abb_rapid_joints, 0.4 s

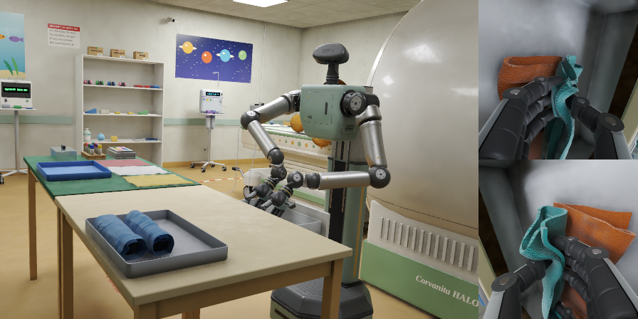R joints 74 0 -122 87 -55 -58 -3, 547 35 721, 69 0 -72, -72 1 -69, 5, tips 0 -16 145, 23 0 146, 0 7 149, -23 3 146. L joints 4 30 -38 105 9 -56 -141, 569 182 718, 69 -1 -72, 72 -1 69, 7, tips 0 15 146, 23 -3 146, 0 -9 148, -23 -4 147. Torso joints 715. Base. Camera 1610 1572 1233, -54 -83 -15, -84 54 5
T_ROB_R: MoveAbsJ [74.2,-0.5,-121.9,86.9,-54.9,-58.2,-3.1], vmax, fine, tool0;
T_ROB_R: g_MoveTo 5.2;
T_ROB_R: Set_thumb [0.0,-15.5,145.3];
T_ROB_R: Set_index [23.0,-0.5,146.4];
T_ROB_R: Set_middle [0.0,7.4,148.5];
T_ROB_R: Set_ring [-23.0,2.5,146.4];
T_ROB_L: MoveAbsJ [3.6,29.9,-37.5,104.5,8.5,-55.6,-141.4], vmax, fine, tool0;
T_ROB_L: g_MoveTo 6.8;
T_ROB_L: Set_thumb [0.0,15.5,145.9];
T_ROB_L: Set_index [23.0,-3.4,146.1];
T_ROB_L: Set_middle [0.0,-9.1,148.1];
T_ROB_L: Set_ring [-23.0,-3.6,146.7];
Set_torso [714.9];
Set_base [0.0,0.0,0.0];

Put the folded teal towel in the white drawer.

T_ROB_R: MoveAbsJ [71.9,-0.6,-121.9,87.6,-55.9,-59.8,-1.9], vmax, fine, tool0;
T_ROB_R: g_MoveTo 0.0;
T_ROB_R: Set_thumb [0.0,-2.8,140.2];
T_ROB_R: Set_index [23.0,-5.2,144.1];
T_ROB_R: Set_middle [0.0,-2.7,144.4];
T_ROB_R: Set_ring [-23.0,-2.3,144.2];
T_ROB_L: MoveAbsJ [2.2,30.6,-39.0,104.5,10.3,-54.9,-141.4], vmax, fine, tool0;
T_ROB_L: g_MoveTo 0.0;
T_ROB_L: Set_thumb [0.0,1.5,139.9];
T_ROB_L: Set_index [23.0,0.8,144.5];
T_ROB_L: Set_middle [0.0,0.6,144.5];
T_ROB_L: Set_ring [-23.0,1.9,144.3];
Set_base [-0.1,0.0,0.0];
